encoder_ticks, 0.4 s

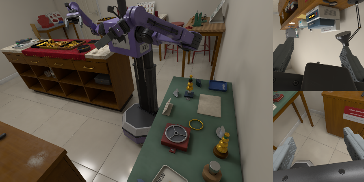R joints 122 117 109 137 113 90 -44, 307 -284 390, 54 67 -51, 78 -62 1, 94. L joints 151 96 62 128 88 65 -31, 472 270 377, 72 -53 -44, 66 71 24, 94. Torso joints 774. Base. Camera 847 870 578, -55 -60 -58, -66 74 -13
3435,3377,3291,3609,3329,3068,1550,94,3768,3141,2757,3507,3046,2788,1700,94,774,0,0,2048

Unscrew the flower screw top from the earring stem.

3434,3374,3292,3610,3329,3067,1553,94,3767,3145,2757,3507,3047,2790,1695,94,774,73,9,2203
